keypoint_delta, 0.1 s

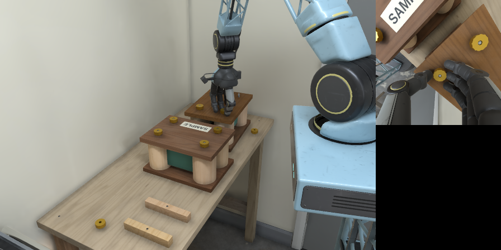R 134 579 1237, 1 100 -1, -30 1 96, 31, tips 0 -26 176, 30 21 178, 0 29 178, -30 24 178. Base. Camera 754, -1 47 88, 100 3 0

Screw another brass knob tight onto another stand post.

R501500500498500503502500495t500504500i500495500m500499500r500496500 B500500500
